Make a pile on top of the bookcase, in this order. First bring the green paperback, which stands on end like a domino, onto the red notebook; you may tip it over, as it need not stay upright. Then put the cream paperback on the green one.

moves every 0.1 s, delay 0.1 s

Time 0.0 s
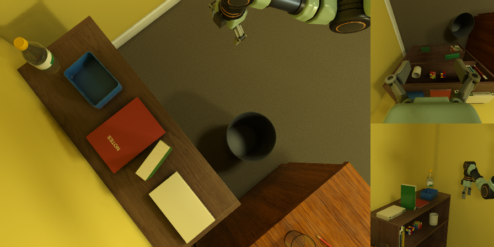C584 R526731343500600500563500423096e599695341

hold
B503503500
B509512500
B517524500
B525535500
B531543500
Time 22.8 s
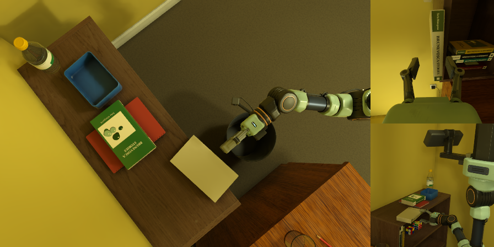C584 R529759256424505435504600503062e648773293

hold
hold
hold
R495500496500500500496
R489500491500500500490
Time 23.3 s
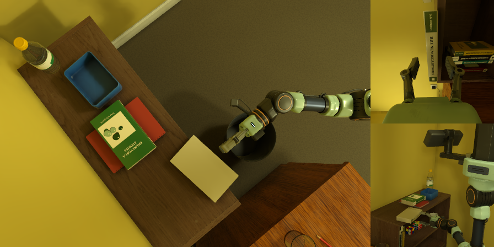C584 R529762256424500435500600500062e649773293

R485499487
R484499486500500500493
R485500488
R488500490
R494500495
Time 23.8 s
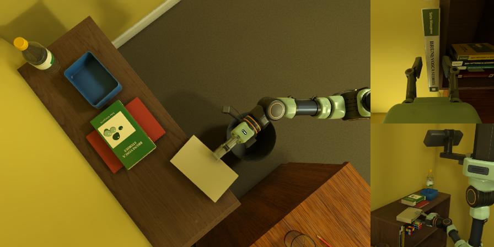C584 R521762250424500435500600500048e641773293

hold
R500500500
R500500500500500500460
R500500500500500500460
R500501500500500500460
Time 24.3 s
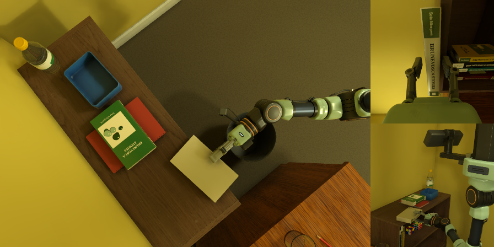C584 R520762249424500435500600500046e639773293

R500500500500500500463
hold
hold
hold
hold
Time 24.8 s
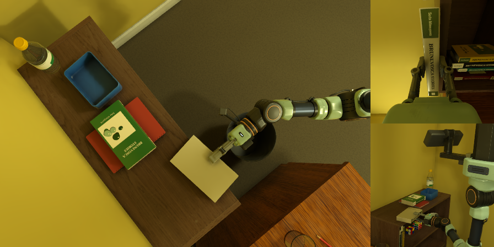C584 R520762249424500435500600500030e639773293

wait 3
R500499500
hold
hold
R498491500501501499500
R496481501502501498500
R491469502503501497500
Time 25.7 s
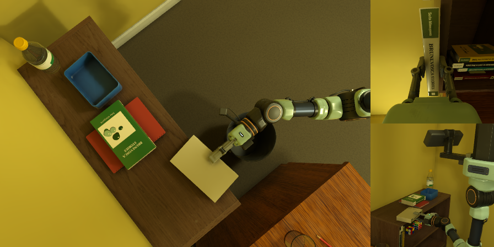C584 R520761249424502435501600501030e639773293

R484461505504502495500
R473462509505503494500
R464467512506503494500
R457474514506503494500
R454480515507503493500
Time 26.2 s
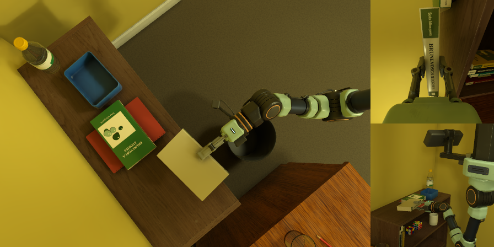C584 R509743252423517439512599511030e621770292

R454483515507503493500
R453483516506503493500
R452482516507503493500
R454483516507503493500
R454483516507503493500
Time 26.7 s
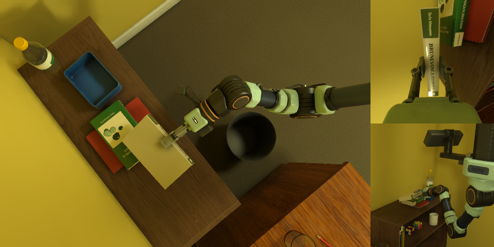C584 R482733261424536447528593524030e590756293

R453485516507503493500
R456493514507503493500
R463503512507502494500
R475509509505502495500
R485511505503502497500
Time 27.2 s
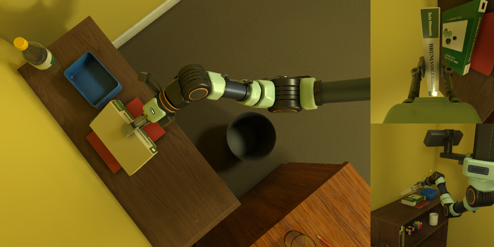C584 R458729269428554456542584535030e568733294

R494508501502501499500
hold
hold
R500500500
hold
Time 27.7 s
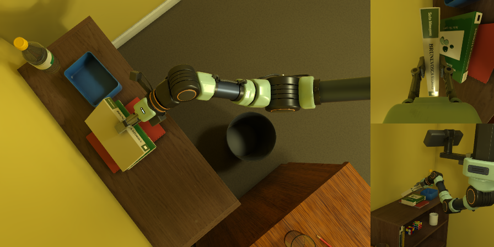C584 R455732270429558460546581537030e566729293

hold
R499500500
hold
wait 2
R499503499
R498508499500499500500
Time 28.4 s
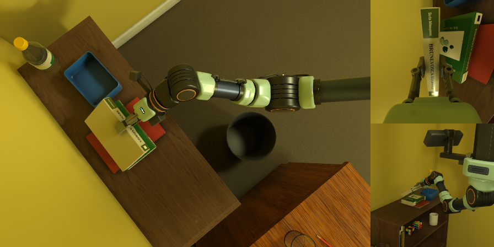C584 R454732270429558460546581537030e566729294

R498509499
R498508500500500500514
R499507500501500498500
R500508500503500496529
R500509500505500494500
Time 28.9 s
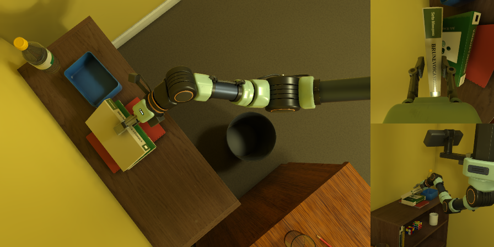C584 R453737270431560460547580538043e566729293

R500512500506500492500
R502512502505500493500
R506512505504500495500
R511508509503500497500
R515501512501500499509
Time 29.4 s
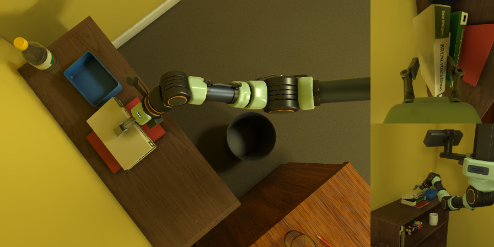C584 R455743271438570465555570545062e564725292

R520492515
R525484516500500500522
R529477517
R531474517500500499520
R528475515
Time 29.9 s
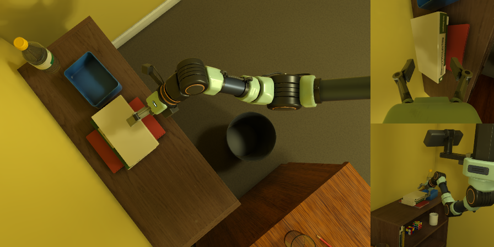C584 R467737279438571466555570545086e569734296

R523479512
R512489507
R503497502
hold
hold
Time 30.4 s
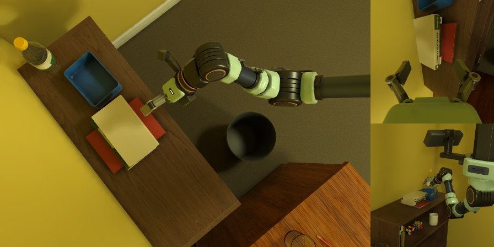C584 R476728284438571466556570545096e571736299

hold
hold
hold
hold
hold
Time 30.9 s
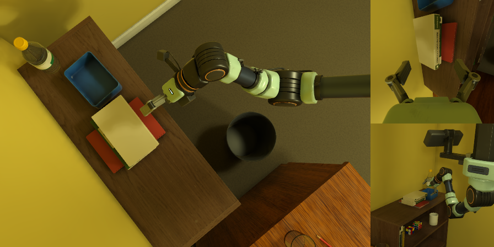C584 R476728284439571466556569545096e570736299

hold
hold
hold
hold
hold
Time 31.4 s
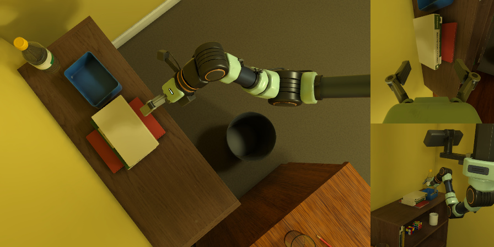C584 R476728284439571466556569545096e570736299

done
